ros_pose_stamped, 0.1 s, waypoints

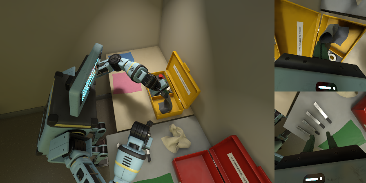R 436 -318 1003, 0 1 -100, 82 -57 -1, 40. L 696 -12 998, 64 1 -77, -77 -2 -64, 2. Base. Camera 389 -546 1793, 11 59 -80, 97 -22 -3
right_pose: {position: {x: 0.4364, y: -0.3181, z: 1.0029}, orientation: {x: -0.887, y: -0.462, z: -0.001, w: 0.005}}
right_gripper: {position: 0.0397}
left_pose: {position: {x: 0.6959, y: -0.0119, z: 0.9979}, orientation: {x: -0.672, y: 0.658, z: -0.239, w: 0.242}}
left_gripper: {position: 0.0021}
base: {forward: 0.0000, left: 0.0000, turn_left: 0.000}

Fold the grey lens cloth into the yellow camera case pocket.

right_pose: {position: {x: 0.4372, y: -0.3181, z: 1.0031}, orientation: {x: -0.887, y: -0.462, z: -0.001, w: 0.005}}
left_pose: {position: {x: 0.7055, y: -0.0142, z: 0.9878}, orientation: {x: -0.672, y: 0.659, z: -0.237, w: 0.240}}
left_gripper: {position: 0.0002}
base: {forward: -0.0002, left: 0.0000, turn_left: 0.000}
